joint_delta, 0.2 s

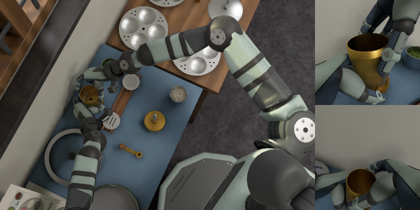R joints 105 20 43 81 2 -2 -14, 614 -6 86, -10 60 -79, 99 16 -1, 65, tips 11 -4 105, 20 73 106, 5 73 106, -9 34 55. L joints 91 21 52 85 6 26 -8, 608 -1 16, 13 -66 -74, -98 -20 0, 64, tips 13 0 105, 20 -77 106, 6 -77 105, -9 -36 46. Torso joints 704. Base. Camera 252 124 1272, 13 -19 -97, -80 -61 1

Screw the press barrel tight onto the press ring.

R442458484301401212388499t501503500i500496500m500495500r500500500 L498498501496501494502485t503460494i497519499m500520497r500500500 B500500500
